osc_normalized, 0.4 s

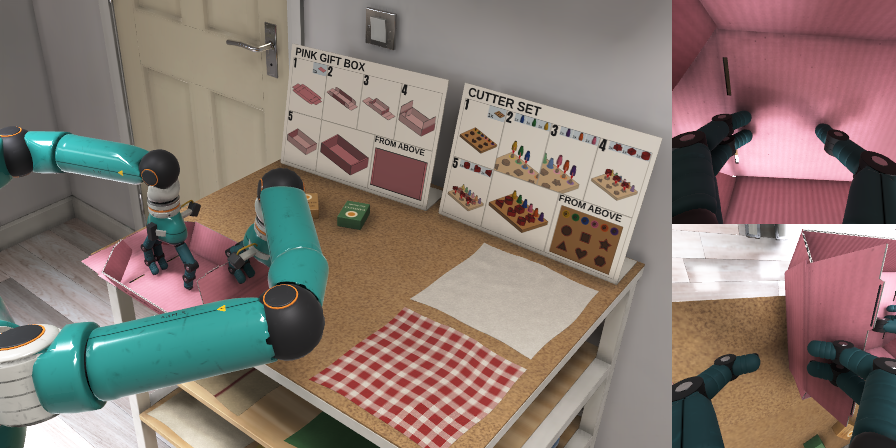R 540 -172 89, 0 29 -96, 0 96 29, 46, tips 0 -32 129, 12 31 131, -12 31 131. L 533 61 18, 0 1 -100, 1 -100 -1, 69, tips 0 43 144, 12 -43 145, -12 -43 145. Base. Camera -197 -973 897, 65 55 -53, 64 -76 0

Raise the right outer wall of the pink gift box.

[-0.002, 0.159, -0.052, 0.000, 0.000, 0.000, 0.26, 0.000, 0.000, 0.000, 0.000, 0.007, -0.002, 0.000, 0.006, 0.000, 0.000, 0.000, -0.007, 0.000, 0.000, 0.000, -0.14, 0.000, 0.000, 0.000, 0.000, 0.000, 0.000, 0.000, 0.000, 0.000, 0.000, 0.000, 0.000]
